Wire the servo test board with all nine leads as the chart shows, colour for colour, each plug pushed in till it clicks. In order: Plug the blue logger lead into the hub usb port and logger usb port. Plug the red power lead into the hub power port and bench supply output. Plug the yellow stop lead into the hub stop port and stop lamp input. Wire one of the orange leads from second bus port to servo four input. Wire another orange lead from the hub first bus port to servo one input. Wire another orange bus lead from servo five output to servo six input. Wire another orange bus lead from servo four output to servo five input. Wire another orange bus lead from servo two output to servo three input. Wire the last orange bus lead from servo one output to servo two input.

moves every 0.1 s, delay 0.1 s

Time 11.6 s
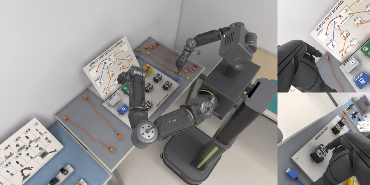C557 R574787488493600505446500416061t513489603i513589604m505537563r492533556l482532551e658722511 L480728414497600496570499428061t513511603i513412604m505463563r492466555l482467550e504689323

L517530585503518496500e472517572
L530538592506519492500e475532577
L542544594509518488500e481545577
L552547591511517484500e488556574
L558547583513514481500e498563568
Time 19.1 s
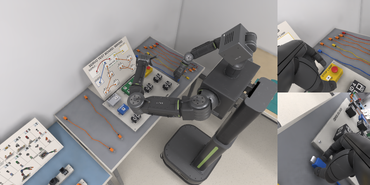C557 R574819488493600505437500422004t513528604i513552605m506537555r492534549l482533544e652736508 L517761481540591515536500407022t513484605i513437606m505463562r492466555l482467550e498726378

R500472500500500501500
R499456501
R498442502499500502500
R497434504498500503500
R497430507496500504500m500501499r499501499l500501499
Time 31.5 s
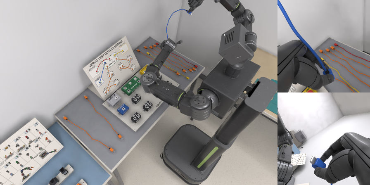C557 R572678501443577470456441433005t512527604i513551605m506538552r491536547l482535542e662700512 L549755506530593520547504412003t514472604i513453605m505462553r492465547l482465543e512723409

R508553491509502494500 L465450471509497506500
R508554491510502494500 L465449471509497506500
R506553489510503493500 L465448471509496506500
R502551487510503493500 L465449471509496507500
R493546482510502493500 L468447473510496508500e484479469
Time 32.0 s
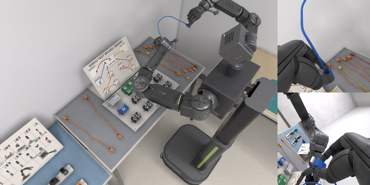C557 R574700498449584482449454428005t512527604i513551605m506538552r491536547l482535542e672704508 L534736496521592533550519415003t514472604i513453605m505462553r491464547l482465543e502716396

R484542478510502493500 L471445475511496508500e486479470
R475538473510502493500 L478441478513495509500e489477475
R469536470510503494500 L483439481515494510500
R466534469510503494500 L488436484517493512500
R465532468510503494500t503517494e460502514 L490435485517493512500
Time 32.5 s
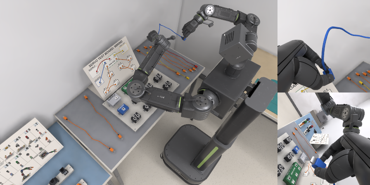C557 R568718490457590496442469424005t512527604i513551605m506538552r491536547l482535542e669706510 L523713487508587549552538424003t514472604i513453605m505462553r491464547l482465543e496707384

R465532468510503494500 L491435485517493512500
R465532468510503494500 L491435485517493512500e498481491
R465532467510503494500 L490435485518493512500e499481492
R465532467510502494500 L491436485518493512500e500480493
R466531468510502495500 L491438486517494512500t501480493e500482493
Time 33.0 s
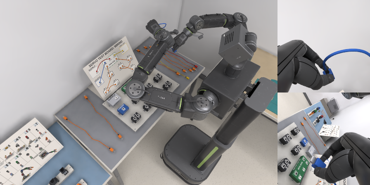C557 R554732479466594510437485424005t513527604i513551605m506538552r491536547l482535542e651707515 L518687483489573568550563441003t514472604i513453605m505462553r491464547l482465543e495699381

R468530471509502495500 L492442487516494511500e501484496
R474524476507503496500 L494453489514495509500e501488497
R480518482505502497500 L496465492510496507500
R489510489 L498479495
L500490497503499502500
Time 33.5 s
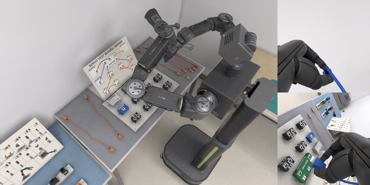C557 R542743469473594521434498425005t513527604i513551605m506538552r491536547l482535542e631708515 L514665479474555579544580459003t513473605i513453605m505462553r491464547l482465543e496693379

R499501498501500500500
hold
L501499499
hold
hold
hold
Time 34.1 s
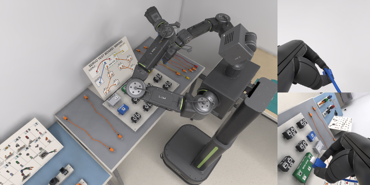C557 R540745468474594522434500425005t513527604i513551605m506538552r491536547l482535542e629708515 L514662478472552581543582462003t512473605i513453605m505462553r491464547l482465543e496692379

R502499500
hold
hold
hold
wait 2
Rt501511497i502488496 Lt503479492i503518492
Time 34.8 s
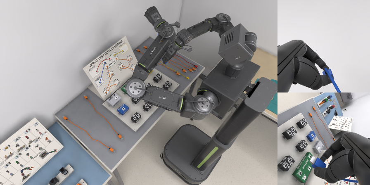C557 R541744468474594522434500425005t513527604i513551605m506538552r491536547l482535542e629708515 L514662478472552581543582462003t512473605i513453605m505462553r491464547l482465543e496692379

Rt500503499i500497499
Rt500499500i500501500
Rt500499500i500502500
Rt500498500i500502500 Lt506480492
Rt500498500i500502500
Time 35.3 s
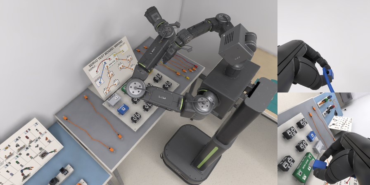C557 R541744468474594522434500425008t513525604i513554605m506538552r491536547l482535542e629708515 L514662478472552581543582462002t510471604i517453606m505462553r491464547l482465543e496692379

Rt500493500i500506500m500499502r500500501l500500501 Lt508480492i500519491
Rt500492500i500508500m500499505r500497503l500498504
Rt500493500m500500506r500498505l500499503
Ri500504500m500500505r500499503l501499505
Rm499500505r500500502
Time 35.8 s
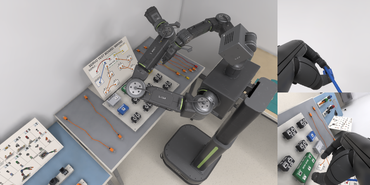C557 R541744468474594522434500425020t513517604i513562605m506537557r491534551l481534546e629708515 L514662478472552581543582462002t513472604i515453606m505462553r491464547l482465543e496692379

Rr500500502l501499503
Rm500500503 Lt504480492i502518492
R501500499500501500500r500500502l500500501
R502498501499502500500r500500502l500500501
R505494504498504499500
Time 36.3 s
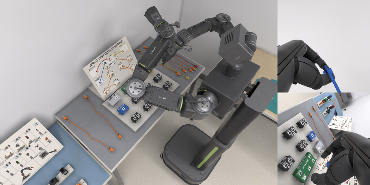C557 R541745468474594522434500425022t513516604i513563605m505537562r491534554l482533549e629708515 L514662478472552581543582462002t515472605i514453606m505462553r491464547l482465543e496692379

R507489508495507499500
R510485512492512498500r500500501
R509485516489516498500
R505488518488519497500
R501494518487520497500
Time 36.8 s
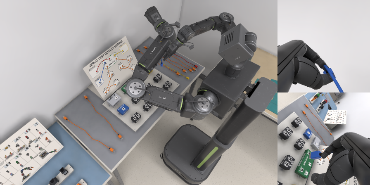C557 R544740472479596517424494435022t513516604i513563605m505537562r491534555l482533550e634707515 L514662478472552581543582462002t516472605i514453606m505462553r491464547l482465543e496692379

R496498518487521497500 Lt501480492
R494501518487521497500
R492502517487521497500
R492502517486520498500
R492502517486520498500
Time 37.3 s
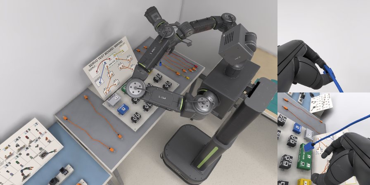C557 R542740480486599503408488462022t513516604i513563605m505537562r491534555l482533550e637708515 L514662478472552581543582462002t515472605i514452606m505462553r491464547l482465543e496692379

R493503517487520498500
R493503517487521497500 Lt500480492
R493503517487521497500
R493502517487521497500e499499500
R493503517487521498500
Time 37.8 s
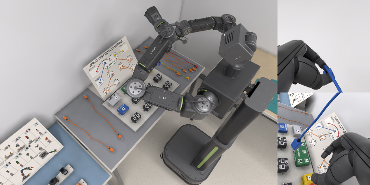C557 R539741486488599488401487492022t513516604i513563605m505537562r491534555l482533550e638710515 L514662478472552581543582462002t514472604i514452606m505462553r491464547l482465543e496692379

R493503515487521498500
R493505511487521498500
R493507505487520498500
R493510500487520497500
R493511495487519497500
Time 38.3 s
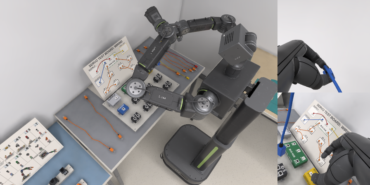C557 R536743491486595473403492522022t513516604i513563605m505537562r491534555l482533550e638710515 L514662478472552581543582462002t514472604i514452606m505462553r491464547l482465543e496692379

R493511493488518498500
R495508493491515499500
R497506494493511499500
R498503496
hold
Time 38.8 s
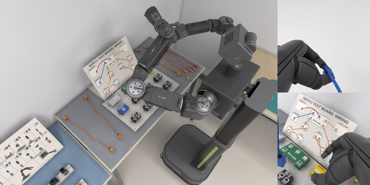C557 R533747489481591463410499543022t513516604i513563605m505537562r491534555l482533550e636713515 L514662478472552581543582462002t514472604i514452606m505462553r491464547l482465543e496692379

hold
hold
hold
hold
hold
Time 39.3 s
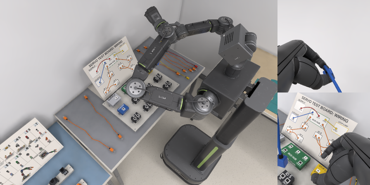C557 R533747489481591462410500544022t513516604i513563605m505537562r491534555l482533550e635714515 L514662478472552581543582462002t514472604i514452606m505462553r491464547l482465543e496692379

hold
hold
Lt500480492i503519491
hold
hold
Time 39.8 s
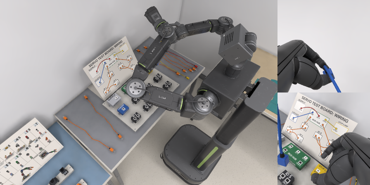C557 R533747489481591462410500544022t513516604i513563605m505537562r491534555l482533550e635714515 L514662478472552581543582462002t513472604i514452606m505462553r491464547l482465543e496692379

hold
hold
Lt505481493
hold
Lt507481493
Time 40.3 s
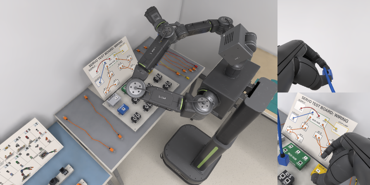C557 R533747489481591462410500544022t513516604i513563605m505537562r491534555l482533550e635714515 L514662478472552581543582462002t510471604i515452606m505462553r491464547l482465543e496692379

R501499498t500501500i500498500
R500500493501498499500t500505500i500495500m500500499
R499501487501497498500t500501500i500499500m500499500
R497502478502494496500t500507499i500494499m500500499r500500499l500500499
R495503471502493494500t500499500i500501500m500500501r501500500l501500500
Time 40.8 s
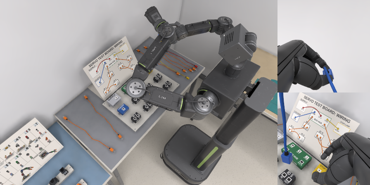C557 R533748487483591462409501543017t513518604i513560605m505536562r491534555l482533550e634714515 L514662478472552581543582462002t511472604i515452605m505462553r491464547l482465543e496692379

R493502467502493495500r500500501
R493502468502494496500r500500501 Lt506480492i502519492
R494501472e478497496
R494500477
R496500483
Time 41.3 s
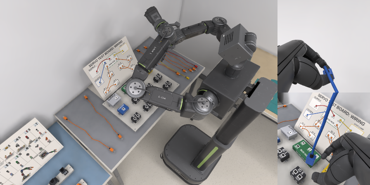C557 R530749475492593464407505535018t513518604i513561605m505537563r492534556l483533550e626713514 L514662478472552581543582462002t513472604i515452606m505462553r491464547l482465543e496692379

R497499488
hold
hold
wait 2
R499500499
R498500499
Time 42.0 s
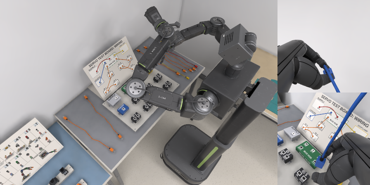C557 R529749471492593464406505535018t513518604i513561605m505537563r492534556l483533550e622713513 L514662478472552581543582462002t514471604i515452606m505462553r491464547l482465543e496692379

R496501500
R495501500
R495501500
R496501499
hold
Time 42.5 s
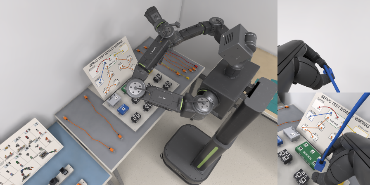C557 R527749471492593464406505535018t513518604i513561605m505537563r492534556l483533550e621713513 L514662478472552581543582462002t514471604i515452606m505462553r491464547l482465543e496692379

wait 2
Rt500502500i500498500
Rt500505500i500496500
hold
Rt500504500i500496500
Rt500503500i500496500
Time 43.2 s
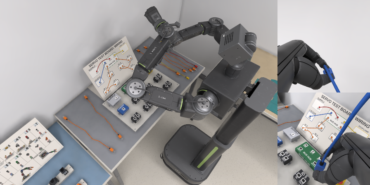C557 R526750471492593464406505535012t513522604i513557605m506537563r492534556l483533550e620713513 L514662478472552581543582462002t514471604i515452606m505462553r491464547l482465543e496692379

Rt500503500i500496500
Rt500503500i500496500
Rt500503500i500496500
Rt500504500i500496500
Rt500504500i500496500
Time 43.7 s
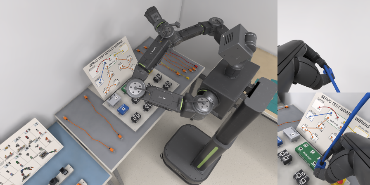C557 R526750471492593464406505535005t513526604i513551605m506537563r492534556l483533550e620713513 L514662478472552581543582462002t514471604i515452606m505462553r491464547l482465543e496692379

Rt500504500
Rt500505498i501494498m500500499r500500499
Rt501512496i502487495m500500497r500500497l500500498
Rt502518493i504481492
Rt502518493i503483492m500500497l500500498
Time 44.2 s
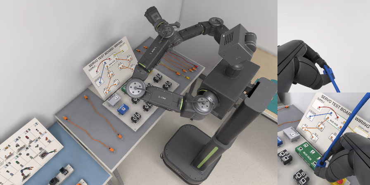C557 R526750471492593464406505535002t513528604i513549605m506537561r492534554l483533549e620713513 L514662478472552581543582462002t514471604i515452606m505462553r491464547l482465543e496692379

Rt502519493i503482493m500500497r500500498l500500498
Rr500500498
Rm500500497r500500498l501500498
hold
Rt507517494i496482491m500500497r500500498l500500498
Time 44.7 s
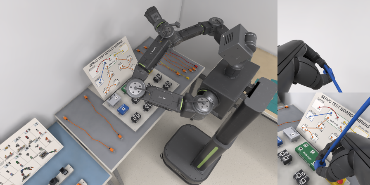C557 R526750471492593464406505535000t509531603i521547606m506537557r492533551l483533546e620713513 L514662478472552581543582462002t514471604i515452606m505462553r491464547l482465543e496692379

hold
Rt511516494m500500498r500500498
hold
Rt511517493i499482491m500501498r500501499l500501499
hold
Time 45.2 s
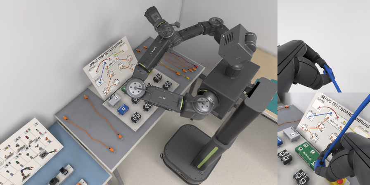C557 R526750471492593464406505535001t513529604i517548606m506537554r492533549l482533544e620713513 L514662478472552581543582462002t514471604i515452606m505462553r491464547l482465543e496692379

Rt505515495i500484493
Rt498506498i501494498m500500501
Rt494500500i502501501r500499500l500499501
Rt494500499i501502500m500499501
Rt497499500i501501500 Lt504481493i502520491
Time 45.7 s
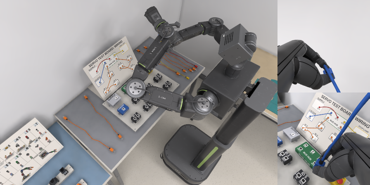C557 R526750471492593464406505535004t515527605i516550606m506538553r492534548l482533544e620713513 L514662478472552581543582462002t514471604i515452606m505462553r491464547l482465543e496692379

Rt499498500i501502500
Rt500495500i501505500m500500501r500500501
Rt500490500i499510500m500500504r500500502l500500502
Rt500492500i498509500m500500505r500500504
Ri497506499m500500505l501499502
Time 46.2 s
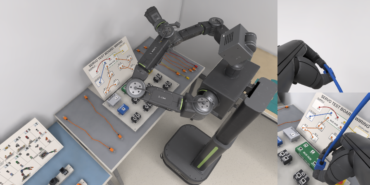C557 R526750471492593464406505535015t513520604i516558606m506537556r492533550l482533546e620713513 L514662478472552581543582462002t516472604i514452606m505462553r491464547l482465543e496692379

Rm500500505l501500501
Ri498500500r500500502l500500501 Lt501481493
Rl500500502
hold
Rr499500501
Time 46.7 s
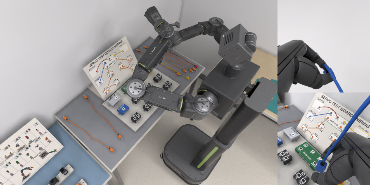C557 R526750471492593464406505535019t513517604i513561606m506537562r492533554l482532548e620713513 L514662478472552581543582462002t516472605i514452606m505462553r491464547l482465543e496692379

R501498501l500500501
R502497503r500501501 Lt500481493
R504494510l500501501
R508491516499500500500
R513490524498500502500
R518491530498500504500
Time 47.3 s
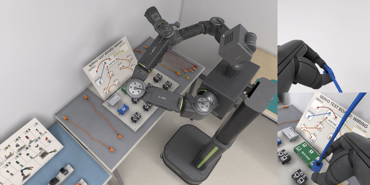C557 R527748474492593463406505535019t513517604i513561606m506537562r492534555l482533550e622713513 L514662478472552581543582462002t515472605i514452606m505462553r491464547l482465543e496692379

R520494529498500505500
R518496525498500505500
R512498516498500504500
hold
hold
